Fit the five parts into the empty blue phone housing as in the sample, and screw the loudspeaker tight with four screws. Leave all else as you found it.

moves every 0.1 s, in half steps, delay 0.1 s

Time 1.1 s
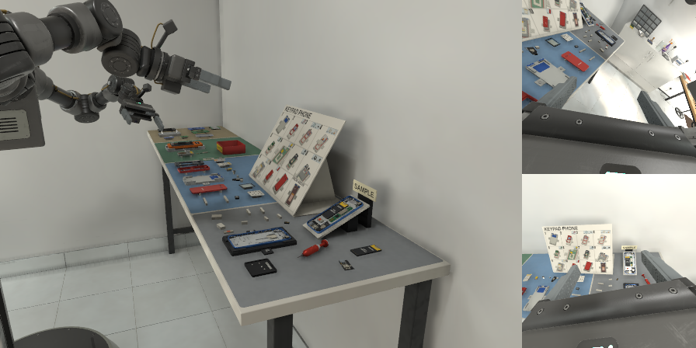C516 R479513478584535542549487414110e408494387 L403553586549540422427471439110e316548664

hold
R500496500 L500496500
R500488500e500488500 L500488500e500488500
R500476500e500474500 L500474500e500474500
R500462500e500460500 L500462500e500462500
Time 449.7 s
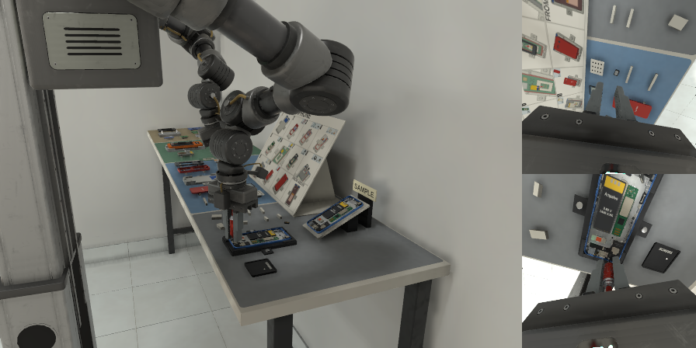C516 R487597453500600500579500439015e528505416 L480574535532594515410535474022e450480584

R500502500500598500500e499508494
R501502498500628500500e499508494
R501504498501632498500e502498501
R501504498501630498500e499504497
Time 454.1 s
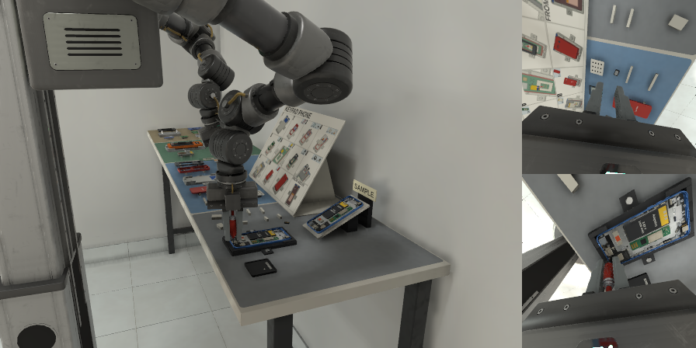C516 R486597454500600500600500493015e529502418 L480574535532594515410535475022e450480584

R501502498500622500500
R501502498500584500500
hold
R500502500
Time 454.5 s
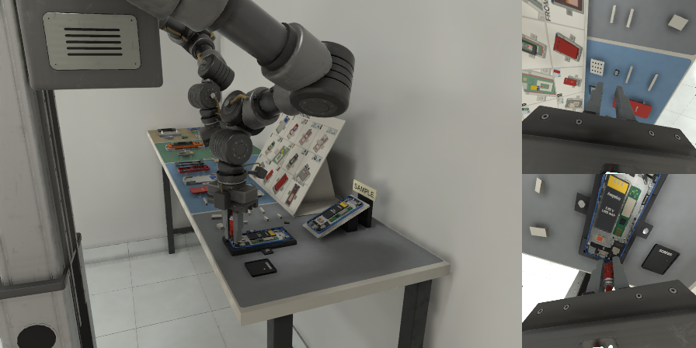C516 R487597453500600500579500439015e528506415 L480574535532594515410535474022e450480584

hold
hold
R500502500500550500500e500502500
R500502500500598500500e500502500
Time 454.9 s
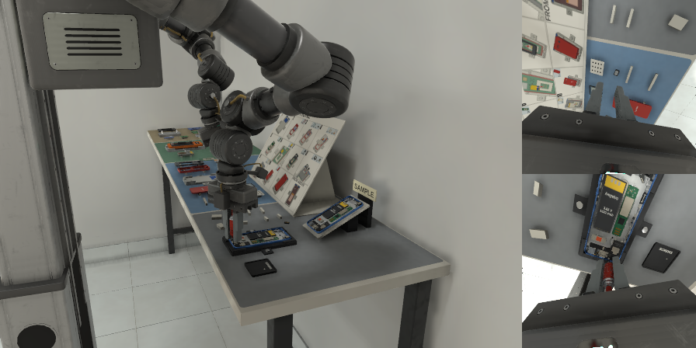C516 R487597453500600500573500432015e528506416 L480574535532594515410535475022e450480584

R500504500500628500500e498502499
R500504500500632500500e498502499
R501504498501632498500e499498502
R501504498501622498500e500502500
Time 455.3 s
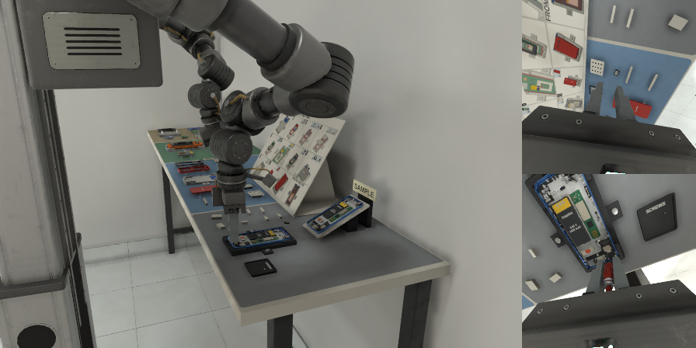C516 R487597453500600500494500400015e528506416 L480574535532594515410535475022e450480584

R501504498500582500500
hold
hold
hold
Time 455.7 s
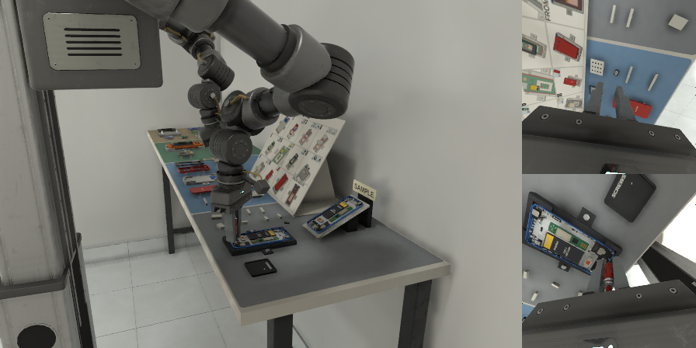C516 R487597453500600500459500409015e528507415 L480574535532594515410535475022e450480584

R501504498500550500500e500500500
R501504498500600500500e499502497
R499504497500626500500e501498503
R498504499500630500500e499506497
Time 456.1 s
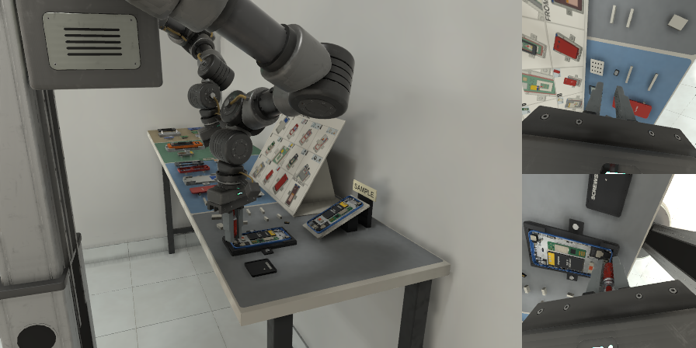C516 R487597453500600500419500442015e528506415 L480574535532594515410535474022e450480584

R498504499500632500500e500502500
R498504499502634501500e498510492
R500504500502632501500e500504496
R500504500500624500500e499508494
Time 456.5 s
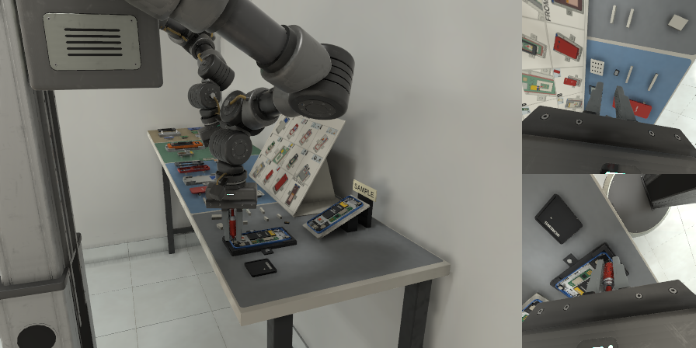C516 R486597453500600500403500526015e528507415 L480574535532594515410535475022e450480584

R500504500500584500500
hold
hold
hold
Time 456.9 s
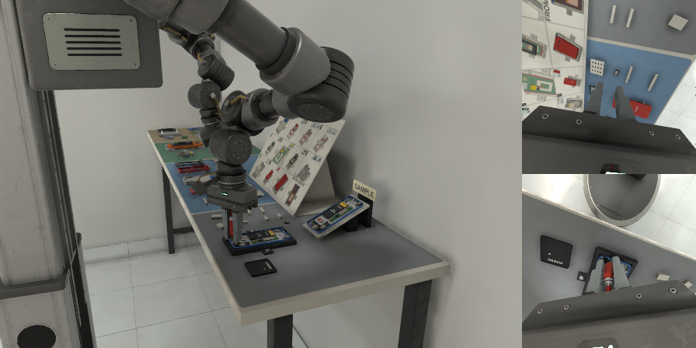C516 R486597453500600500419500559015e528508415 L480574535532594515410535475022e450480584

R501498498
R501494498500492500500
R501494498500450500500
R499496497500404500500e508468517
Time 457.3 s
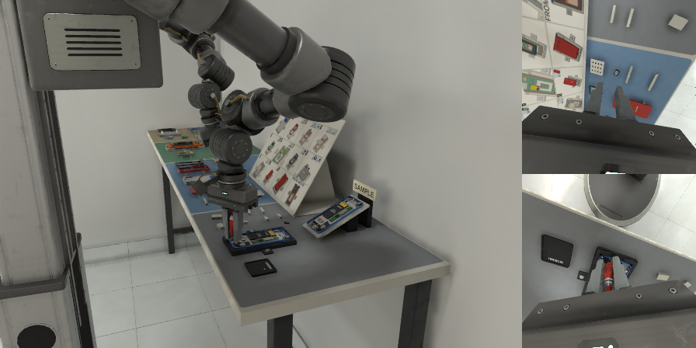C516 R487597453500600500413500550015e528507415 L480574535532594515410535475022e450480584

R502498497500376500500
R502498497497370501500
R502498497497370501500
R502498497500370500500e505484508
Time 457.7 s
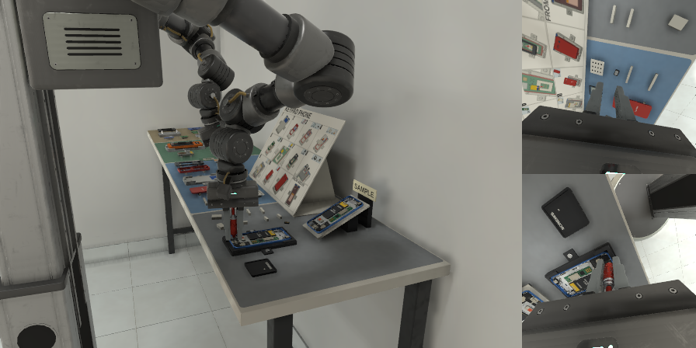C516 R487596453500600499406500467015e530500419 L480574535532594515410535474022e450480584

R503498495500370500500e504502493
R503500495500368500500
R503500495500368500500e501502494
R502500497500370500500
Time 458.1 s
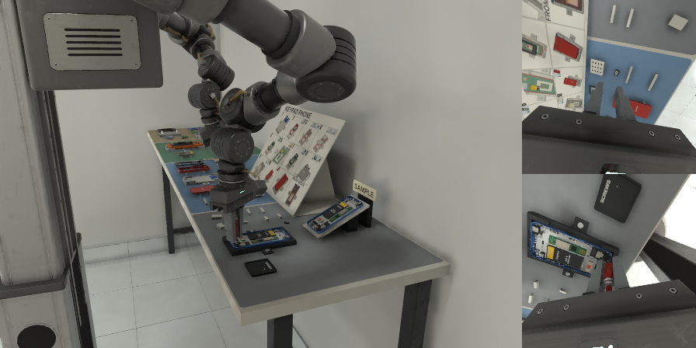C516 R488596452500600500466500406015e530499418 L480574535532594515410535475022e450480584

R502500497500370500500e501504494
R501500498500370500500e503498499
R500500496500370500500e502508492
R500500496500368500500
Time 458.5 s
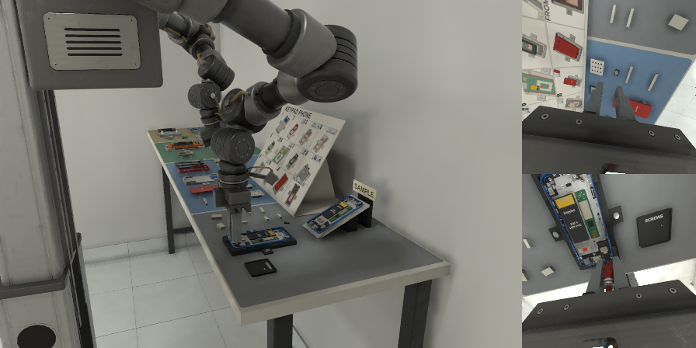C516 R488596451500600500551500414015e531499418 L480574536532594515410535475022e450480584

R500500496500368500500e501504494
R501500498500368500500e500502496
R502500497500370500500e501508491
R502500497500378500500
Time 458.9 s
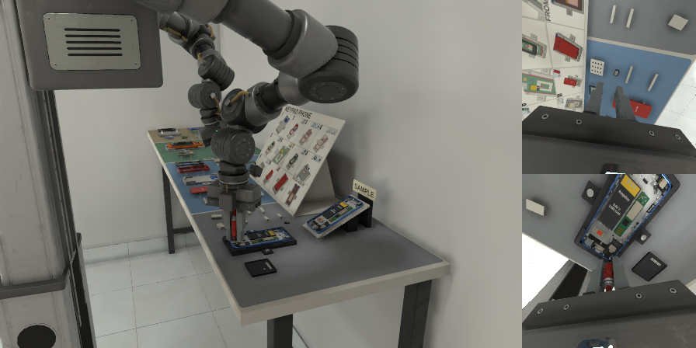C516 R488596451500600500599500486015e531500417 L480574535532594515410535475022e450480584

R500500496500418500500
hold
R500502500
R499506502500510500500
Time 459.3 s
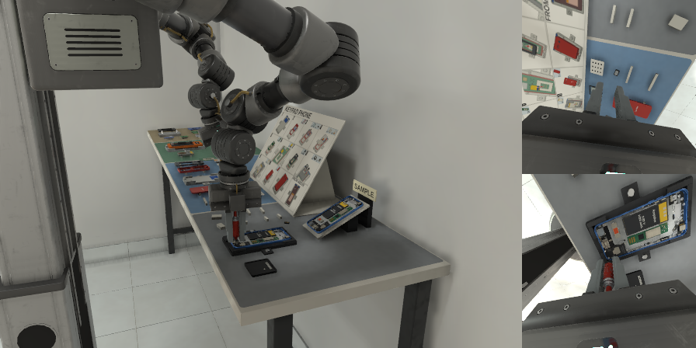C516 R488596450500600500598500522015e531499418 L480574535532594515410535475022e450480584

R500506500500550500500
R500502500500594500500
R501502498500622500500e497526482
R501502498500632500500
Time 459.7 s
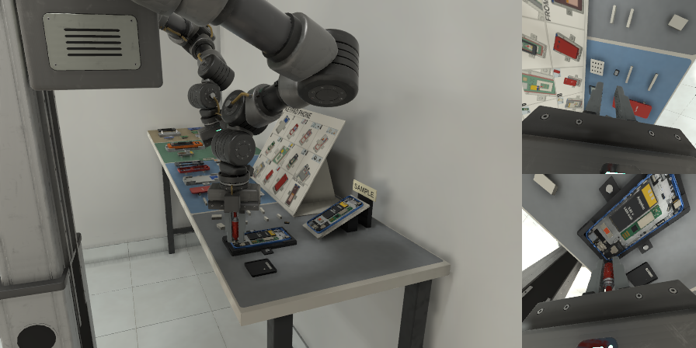C516 R488597450500600500596500471015e531503415 L480574535532594515410535475022e450480584

R501502498500634500500
R501504498500632500500e498512492
R501504498501632498500
R501504498501632498500e501496503
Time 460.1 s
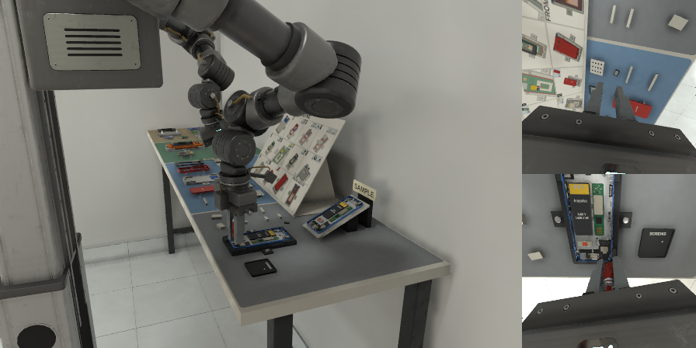C516 R488597450500600500538500407015e530506413 L480574535532594515410535475022e450480584

R501504498500634500500e499504497
R501504498500634500500e501496503
R500504500500634500500e498504499
R498504499500632500500e501496503
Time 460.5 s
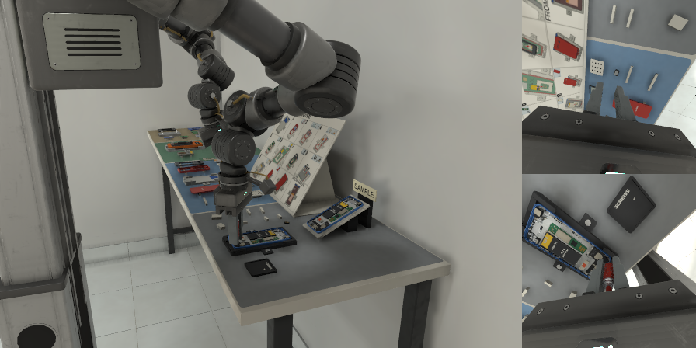C516 R488597450500600500451500413015e530505413 L480574535532594515410535475022e450480584

R500504500502632501500e500504496
R500504500502634501500e501500498
R500504500500634500500e499508494
R500504500500632500500e500500500
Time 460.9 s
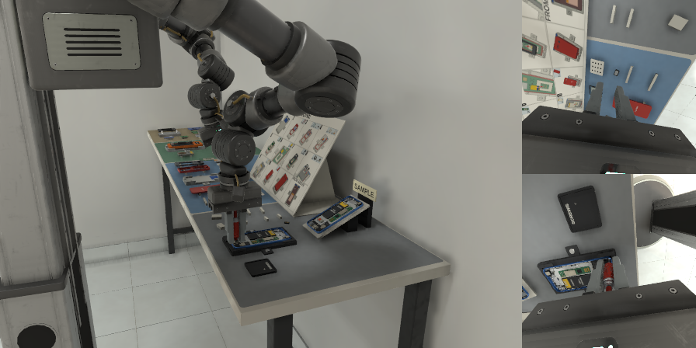C516 R488597450500600500401500483015e530505413 L480574535532594515410535475022e450480584

R500504500500632500500
R500502500502624501500e497518486
R500502500502586501500
hold
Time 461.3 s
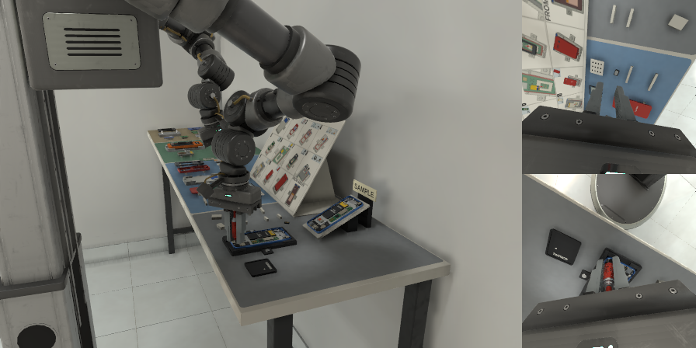C516 R488597450500600500418500557015e530508411 L480574535532594515410535475022e450480584

hold
hold
R501500498
R501496498500492500500
R501496498500452500500
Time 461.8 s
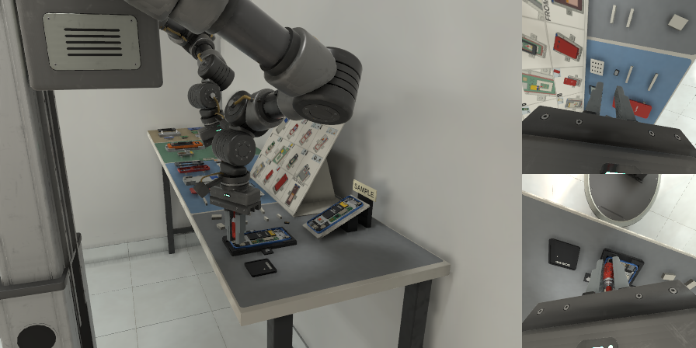C516 R488597450499600500419499559015e530508411 L480574535532594515410535475022e450480584

R500496500498406499500
R500498500498376499500e505466526
R500498500500370500500
R500500500500370500500
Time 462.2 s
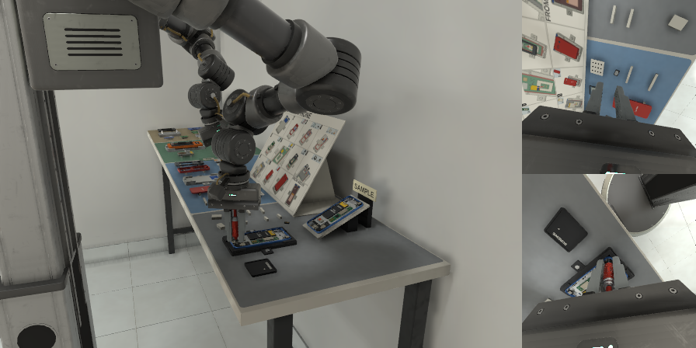C516 R488596450500600500401500490015e531502415 L480574535532594515410535475022e450480584

R500500500500370500500
R500500500500368500500e500486512
R500498500500368500500e501500498
R500500500500370500500
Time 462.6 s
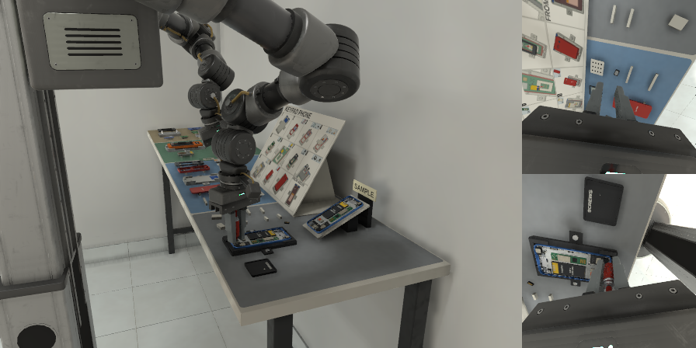C516 R488596450500600500445500416015e531500417 L480574535532594515410535475022e450480584

R500500500500370500500e499504497
R500500500500370500500
R500500500500368500500e499506497
R500498500500368500500e499500502
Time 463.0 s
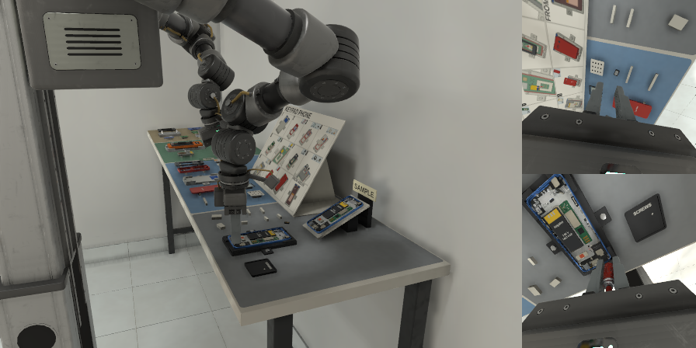C516 R488596450500600500530500405015e531499417 L480574535532594515410535474022e450480584

R498500499500368500500e499508494
R500500500500368500500
R500500500500370500500e500500500
R500498500500368500500e499504497
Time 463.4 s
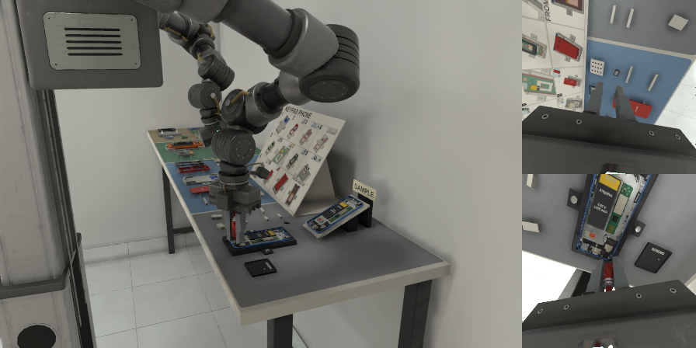C516 R488596450500600500593500464015e531499417 L480574535532594515410535474022e450480584

R498500499500376500500e500510493
R500500500500418500500
hold
R500502500
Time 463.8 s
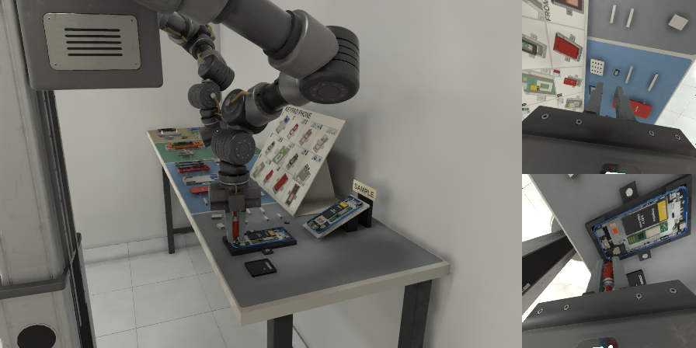C516 R488596450500600500598500522015e531500417 L480574535532594515410535475022e450480584

R500506500500510500500
R500506500500550500500
R500502500500594500500
R501502498501622498500e497524482
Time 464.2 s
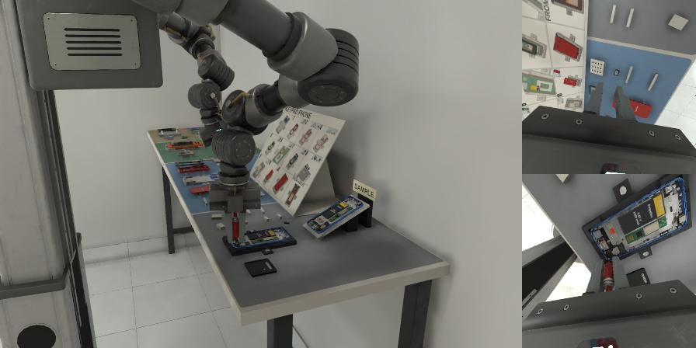C516 R488597450500600500600500492015e531503415 L480574535532594515410535475022e450480584

R501502498501632498500
R501502498500632500500e498512492
R500502500502630501500e499508494
R500502500502632501500e502498501
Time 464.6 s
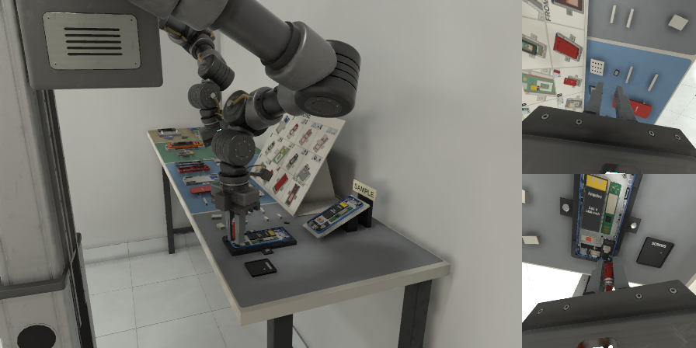C516 R488597450500600500557500417015e530505413 L480574535532594515410535475022e450480584

R500502500500632500500e498504499
R501502498500632500500e499500502
R501502498500632500500e498506496
R501502498500630500500e500500500
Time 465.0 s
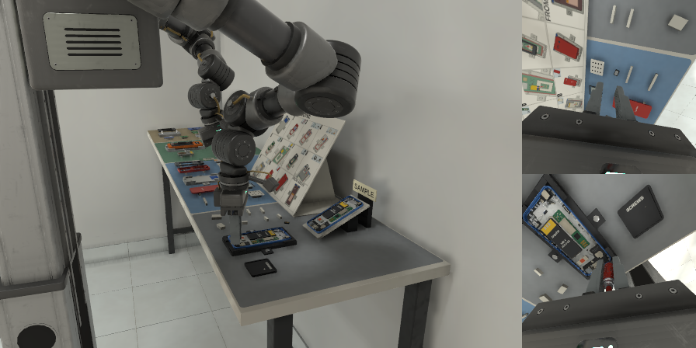C516 R488597450500600500471500404015e530506413 L480574535532594515410535475022e450480584

R500502500500632500500e498504499
R498502499500632500500e500496504
R498502499500632500500e499504497
R500502500500632500500e502498501
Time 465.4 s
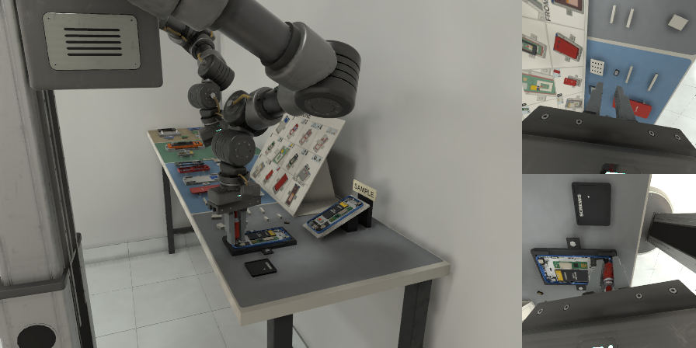C516 R488597450500600500407500462015e530506413 L480574535532594515410535475022e450480584

R500502500500632500500e499508494
R500502500502632501500e497514489
R500502500503624499500e497516486
R500502500500582500500 Le506494499
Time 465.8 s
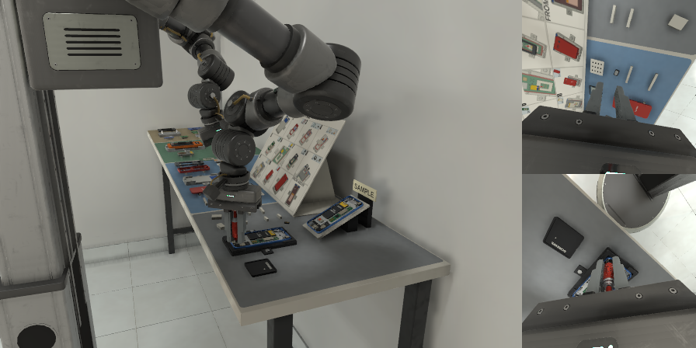C516 R488597450500600500412500547015e530507411 L480574535532594515410535475022e450480584

R500502500500536500500
hold
hold
hold
R500498500
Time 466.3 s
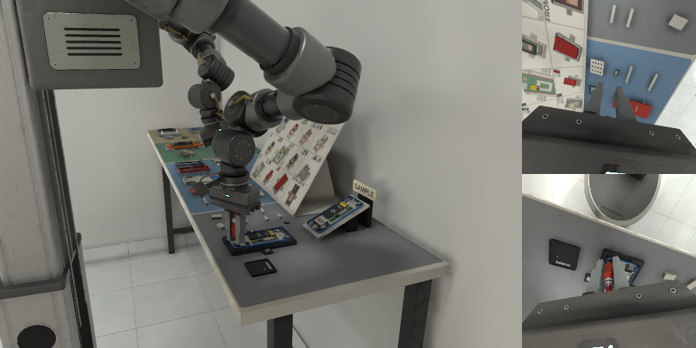C516 R488597450500600500421500561015e530508411 L480574535532594515410535475022e451479584

R500496500500490500500
R500496500500450500500
R500496500500404500500e507472519
R500498500500376500500
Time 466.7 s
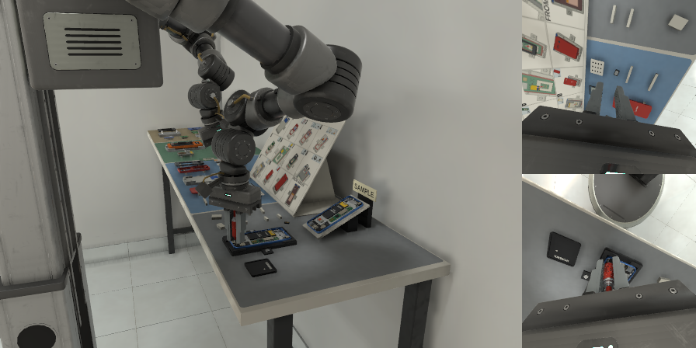C516 R488596450500600500406500534015e530506413 L480574535532594515410535474022e451479584

R501498498498370499500
R501500498498368499500e504466524
R500500500500368500500e502482513
R500500500500370500500
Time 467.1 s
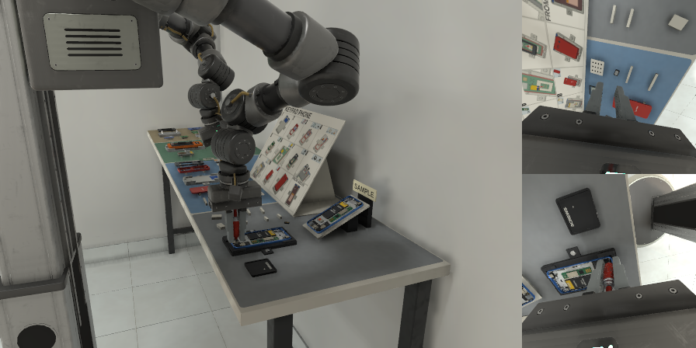C516 R488596450500600500415500448015e531500417 L480574536532594515410535475022e451479584

R500500500500368500500e500500500
R500498500498368499500e499498502
R500500500498370499500e499508494
R500500500500370500500
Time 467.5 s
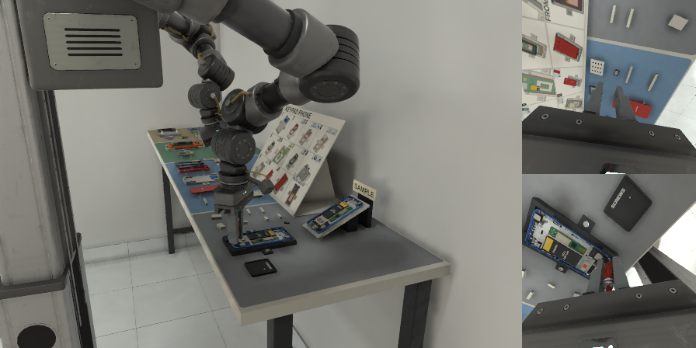C516 R488596450500600500487500401015e531500417 L480574535532594515410535475022e451479584

R500500500500368500500e501502498
R500498500500368500500e501502498
R498500499500370500500e499506497
R500500500500370500500e500500500
